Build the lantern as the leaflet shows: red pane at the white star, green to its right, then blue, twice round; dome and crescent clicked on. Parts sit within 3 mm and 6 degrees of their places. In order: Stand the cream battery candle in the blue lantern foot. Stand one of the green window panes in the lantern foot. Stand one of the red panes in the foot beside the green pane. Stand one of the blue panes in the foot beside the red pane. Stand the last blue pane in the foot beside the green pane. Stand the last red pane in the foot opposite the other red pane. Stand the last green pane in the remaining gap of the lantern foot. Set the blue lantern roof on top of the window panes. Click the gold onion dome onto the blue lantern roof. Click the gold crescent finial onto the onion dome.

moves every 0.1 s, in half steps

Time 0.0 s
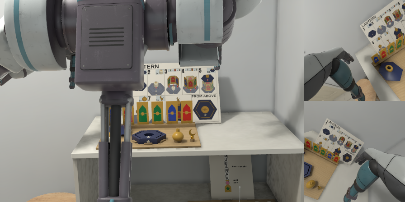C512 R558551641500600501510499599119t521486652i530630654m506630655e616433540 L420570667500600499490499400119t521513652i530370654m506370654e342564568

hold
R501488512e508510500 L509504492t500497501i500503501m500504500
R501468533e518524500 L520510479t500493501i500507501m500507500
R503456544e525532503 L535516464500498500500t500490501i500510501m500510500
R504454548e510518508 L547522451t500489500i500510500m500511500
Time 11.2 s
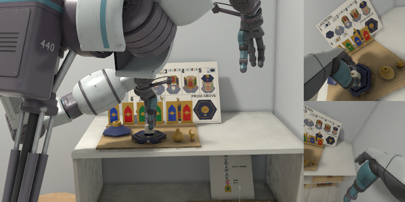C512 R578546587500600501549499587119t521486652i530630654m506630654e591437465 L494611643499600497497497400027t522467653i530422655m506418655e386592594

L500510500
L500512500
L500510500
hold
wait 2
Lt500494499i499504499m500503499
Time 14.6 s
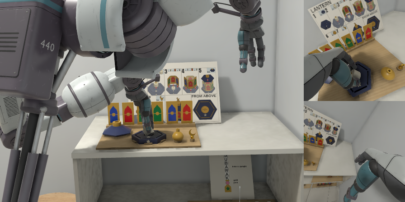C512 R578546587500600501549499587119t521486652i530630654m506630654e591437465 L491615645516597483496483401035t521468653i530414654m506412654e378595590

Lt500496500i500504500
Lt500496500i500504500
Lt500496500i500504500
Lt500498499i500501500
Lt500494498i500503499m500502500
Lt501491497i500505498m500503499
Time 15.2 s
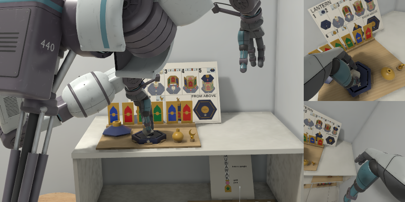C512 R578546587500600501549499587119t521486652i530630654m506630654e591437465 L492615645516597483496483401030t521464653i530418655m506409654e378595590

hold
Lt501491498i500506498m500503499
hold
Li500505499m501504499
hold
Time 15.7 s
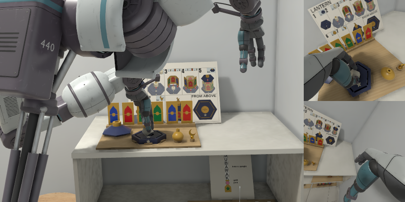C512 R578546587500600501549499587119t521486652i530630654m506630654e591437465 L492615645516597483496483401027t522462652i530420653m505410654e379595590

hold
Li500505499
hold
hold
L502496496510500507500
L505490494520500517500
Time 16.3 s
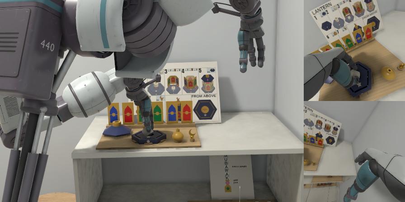C512 R578546587500600501549499587119t521486652i530630654m506630654e591437465 L492614645513598487496488401024t522461652i530421654m506411654e379594590

L509486491524498522500t501491498i499505499m500505500
L507486493524498522500t500491498i499505499m500505499
L504492495515498514500t500496499i500501500m500501500
Lt499500500m500501500
Lt500500501i500500501
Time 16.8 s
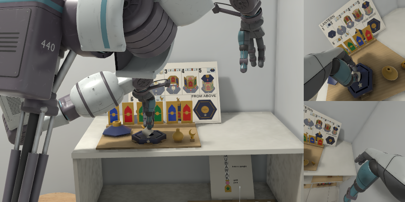C512 R578546587500600501549499587119t521486652i530630654m506630654e591437465 L492612644501600500499500400013t522453651i530425653m506415653e384593593

Lt500499500i500501500m500502500
Lt499506502i500498501m500501501
Lt499508502i500501501m500503501
L500498500500502500500t499514502i500492501m500502501
L500490500499506496500t500513501i500490500m500498500
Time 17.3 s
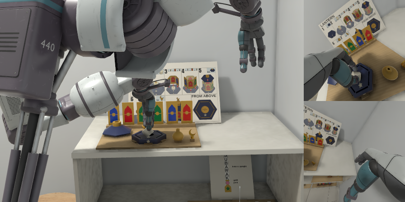C512 R578546587500600501549499587119t521486652i530630654m506630654e591437465 L492612644501600500498500400024t521464653i530422654m506417655e384593593

L497484500496510488500t500512500i500487500m500493500e471492501
L493484500495516479500t500511500i500488500m500490500
L490486503494522475500t500511500i500488500m500489500
L486490505493524470500t500511500i500489500m500489500
L486494505493524470500t500511500i500489500m500489500
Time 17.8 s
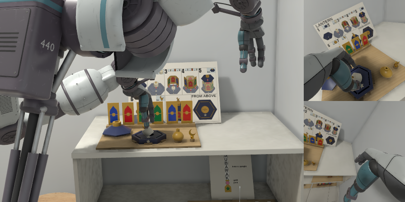C512 R578546587500600501549499587119t521486652i530630654m506630654e591437465 L491608644517598495483498401055t521479653i530404654m506404655e371591591

L485496506493524470500
L485498506493524470500
L483498507493522470500
L485500506494518475500
L491498504495510484500
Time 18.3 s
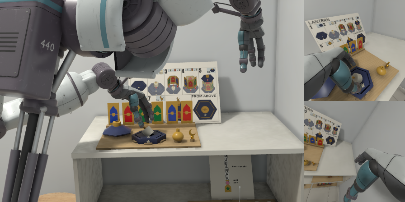C512 R578546587500600501549499587119t521486652i530630654m506630654e591437465 L488607646539591484463500407070t521487653i530397654m506397655e355589585

hold
hold
hold
Lt500502500i499497501m500504499
Lt500510501i497489502m500520490
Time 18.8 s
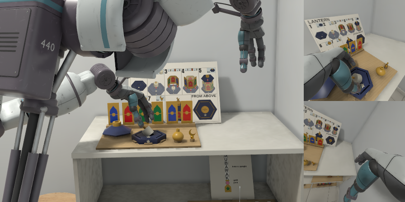C512 R578546587500600501549499587119t521486652i530630654m506630654e591437465 L488607646540590484463500407071t521488653i529395655m506399654e354589585

Lt500519500i494481500m501540470
Lt500522499i493480498m502541450
Lt500517498i495486497m502526452
Lm501509471
Li499498499
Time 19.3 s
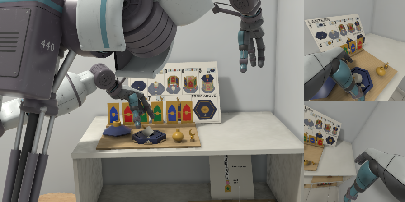C512 R578546587500600501549499587119t521486652i530630654m506630654e591437465 L488607646540590484463500407085t521513652i522371653m508445596e354589585

Lm500501496
L500502500t501500500i500501500
L500508500t501496501i500502501
L502518499500498500500t500493501i500504500
L502526499500496500500t500490501i500506500
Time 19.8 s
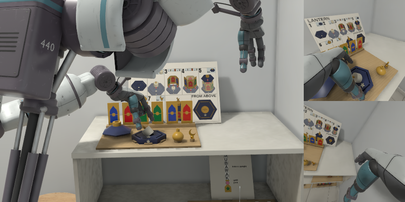C512 R578546587500600501549499587119t521486652i530630654m506630654e591437465 L488610645541590484464500407075t522508653i522379655m508446593e354589584

L502530499500496500500t500490501i500509500
L500530500500496500500t500489500i500510500
L499528498500494500500t500489500i500510500
L500522500t500490500i500510500
L502518499500496500500t500490500i500511500
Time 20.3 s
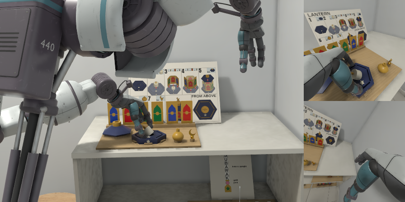C512 R578546587500600501549499587119t521486652i530630654m506630654e591437465 L488616645541590485467500406051t522492653i522394655m508446593e354593580

Lt500490500i500511500
Lt500490500i500511500
L500500500t500491500i500505500
Lt500498500i500505500
Lt500498500i500505500
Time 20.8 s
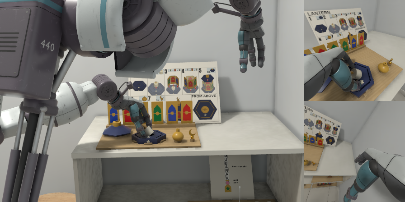C512 R578546587500600501549499587119t521486652i530630654m506630654e591437465 L488617645541590486468500405034t522480654i522406655m508446593e355593580

Lt500497500i500505500
Li500505500
Lt500495500i501505500
Lt500495500i501506500
Lt500495500i501505500
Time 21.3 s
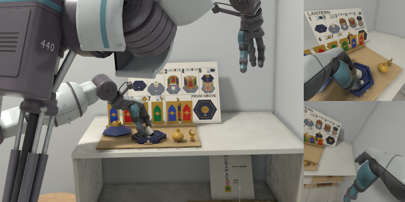C512 R578546587500600501549499587119t521486652i530630654m506630654e591437465 L488617645541590486468500405024t522474654i523414655m508446593e355593580

Lt500495500i500505500
Lt500495500i499500500
Lt499495500
Lt499499499i500503499
Lt500496499i501509499m500500498
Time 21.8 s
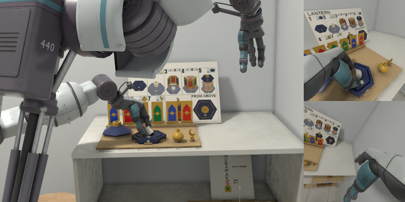C512 R578546587500600501549499587119t521486652i530630654m506630654e591437465 L488617645541590486468500405019t521470653i523415655m508446593e355593580

Lt501491498i502513497m500501496
Lt501488498i502513497
Lm500500496
Lt502487497i502512497m500500496
Lm500500496
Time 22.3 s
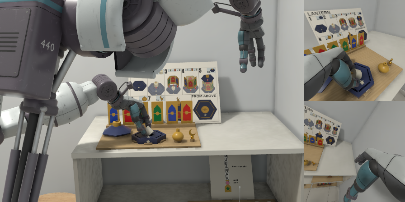C512 R578546587500600501549499587119t521486652i530630654m506630654e591437465 L488617645541590486468500405017t521470653i523418655m508446587e355593580

Lm500500496
hold
Lt501488498m500500496
hold
Lm500499497
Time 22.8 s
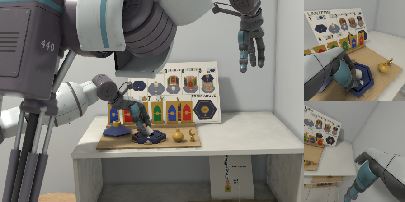C512 R578546587500600501549499587119t521486652i530630654m506630654e591437465 L488617645541590486468500405017t521470653i523417655m508446581e355593580

hold
L500498500
L500492500m500499498
L500486500502500503500
L502484499507500517500
L506488498510500530500e534484540
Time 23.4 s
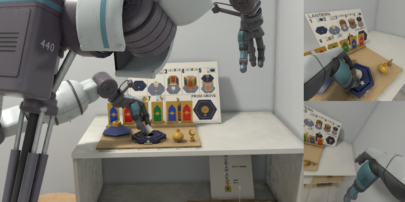C512 R578546587500600501549499587119t521486652i530630654m506630654e591437465 L488615645537592487468500405018t521470653i523417655m508445578e356593581

L509488499511500536500
L510490500510500537500
L510492497510500537500
L510492497513500538500
L512494496513500538500
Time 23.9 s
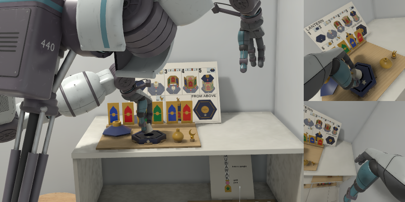C512 R578546587500600501549499587119t521486652i530630654m506630654e591436465 L489613645507600496468498405018t521470653i523417655m508445578e369589592

L513496498511500539500
L515498497510500537500
L515500497513500538500
L515502497513500538500e567480531
L513502498511500532500
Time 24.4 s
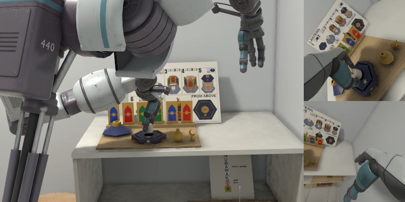C512 R578546587500600501549499587119t521486652i530630654m506630654e591436465 L491613644474596506469497405018t521470653i523417655m508445578e386586600

L506500498506498518500
Lt502488497i501512497
L499500498498500501500
hold
hold
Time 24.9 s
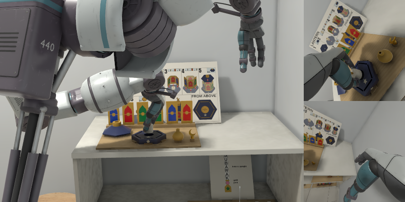C512 R578546587500600501549499587119t521486652i530630654m506630654e591436465 L492613644466594507469496405018t522470653i523417655m508445578e390584602

L502502499502500499500
L502506499504500499500
L499510498506500498500
L497512500
L497512500
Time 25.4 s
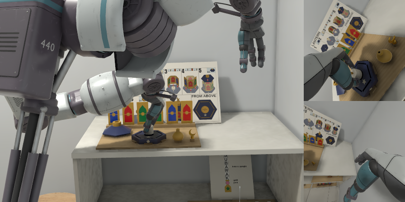C512 R578546587500600501549499587119t521486652i530630654m506630654e591437465 L492614644467594510470500405018t522470653i523417655m508445578e389585601

L500512500
L502510499
L502510499
L500512500
L498512501
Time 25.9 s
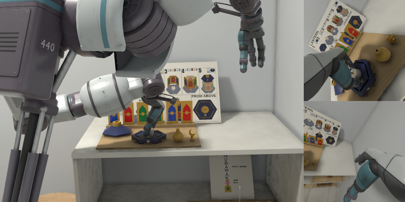C512 R578546587500600501549499587119t521486652i530630654m506630654e591437465 L492617644467594510469500405018t522470653i523418655m508445578e389586600

L500500500
hold
hold
hold
hold
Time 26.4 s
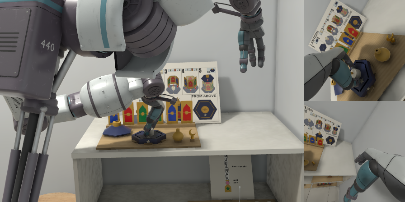C512 R578546587500600501549499587119t521486652i530630654m506630654e591437465 L492617644467594510469500405018t522470653i523418655m508445578e389586600

hold
hold
L498502501
L498504501
L500506500
L500500500
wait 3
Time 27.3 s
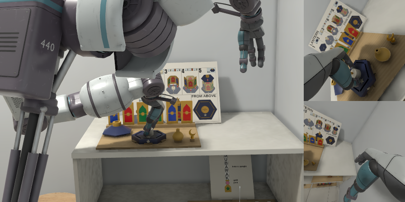C512 R578546587500600501549499587119t521486652i530630654m506630654e591437465 L492617644467594510470500405018t522470653i523418655m508445578e389586600

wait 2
Lt501489498i501511498
Lt501495499i501505499
Lt500501500i500500499
Li500499500
Lt500501500
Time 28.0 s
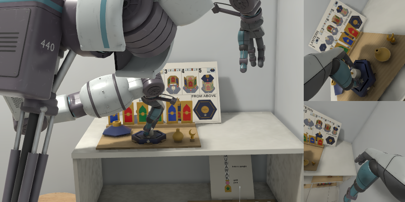C512 R578546587500600501549499587119t521486652i530630654m506630654e591437465 L492617644467594510469500405021t522471653i523416655m508445578e389586600

Li500499500
Lt500502500i500498500
Lt500506500i499493500m500501502
Li499491500m500501507
Lt500504500i499491500m500502509
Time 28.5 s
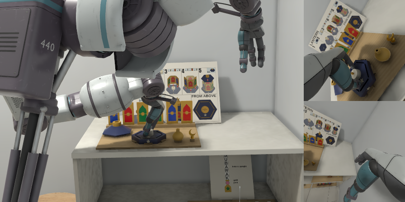C512 R578546587500600501549499587119t521486652i530630654m506630654e591437465 L492617644467594510469500405028t522476653i522410655m508446581e389586600

Lt499500500i500497500m500501509
Lt500499500i500501500m500500507
Lm500499505
L500492500m500499503
L500478500
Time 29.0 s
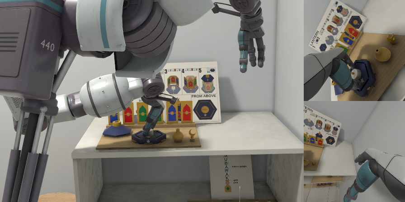C512 R578546587500600501549499587119t521486652i530630654m506630654e591437465 L492617644467594510470500405029t522476653i522407655m509446592e389586600

L500466500499498496500
L498460501500494490500m500500501
L497462502501488482500
L498466504502482476500
L500472507502480472500
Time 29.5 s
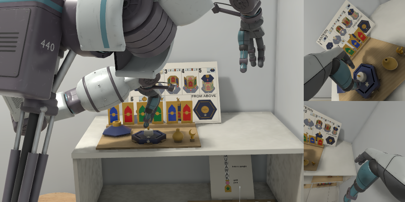C512 R578546587500600501549499587119t521486652i530630654m506630654e591437465 L492607645480597509479504402029t522476653i522407655m509446593e388587600

L503476510502478472500
L505478514502478472500e492512486
L506478515502480472500e493512488
L504484512502486479500
hold
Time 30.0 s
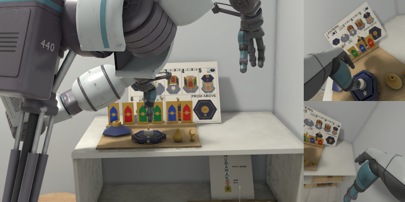C512 R578546587500600501549499587119t521486652i530630654m506630654e591437465 L494602648500600508497508400029t522476653i522407655m509446593e386590596

L501498502500498497500
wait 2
Lt500502501i500497501m500500502
Lt500511502i501487502m499499517
Lt500524501i502475501m498479544
Lt500530499i504471498m497440556
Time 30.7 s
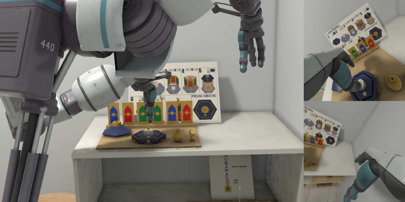C512 R578546587500600501549499587119t521486652i530630654m506630654e591437465 L494602648501600508497508400048t521487655i523393657m507444614e386590596

Lt500527497i503478497m498429541
Li506488497m500453516
Li505495499m500476501
Lm500490500
Lt500499500i501503501m500501500
